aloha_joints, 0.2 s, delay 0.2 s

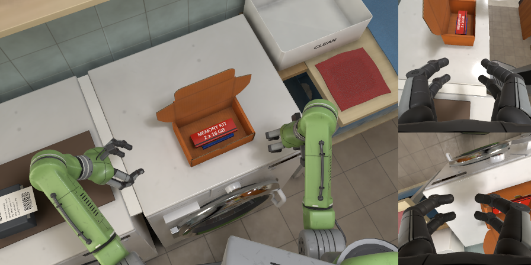R joints 6 -29 87 61 66 -145 -36, 478 -202 121, 14 10 -99, -3 99 10, 34, tips 19 -25 130, 18 25 130, -18 25 130, -18 -25 130. L joints 31 -31 96 48 109 -152 71, 459 244 169, 23 -63 -74, -94 -34 0, 60, tips 18 38 146, 18 -37 146, -18 -37 146, -18 37 146. Torso joints 718. Base. Camera 87 105 1274, 37 -5 -93, -13 -99 0
[0.549, -0.541, 1.681, 0.831, 1.910, -2.650, 1.245, 0.47, 0.018, 0.038, 0.146, 0.018, -0.037, 0.146, -0.018, -0.037, 0.146, -0.018, 0.037, 0.146, 0.108, -0.506, 1.526, 1.058, 1.149, -2.539, -0.628, 0.27, 0.019, -0.025, 0.130, 0.018, 0.025, 0.130, -0.018, 0.025, 0.130, -0.018, -0.025, 0.130, 0.718, 0.000, 0.000, 0.000]

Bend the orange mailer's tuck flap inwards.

[0.553, -0.533, 1.677, 0.823, 1.912, -2.652, 1.242, 0.48, 0.018, 0.038, 0.146, 0.018, -0.038, 0.146, -0.018, -0.038, 0.146, -0.018, 0.037, 0.146, 0.102, -0.503, 1.527, 1.054, 1.146, -2.539, -0.622, 0.27, 0.019, -0.025, 0.130, 0.018, 0.025, 0.131, -0.018, 0.026, 0.130, -0.018, -0.024, 0.131, 0.718, 0.028, -0.093, 0.162]
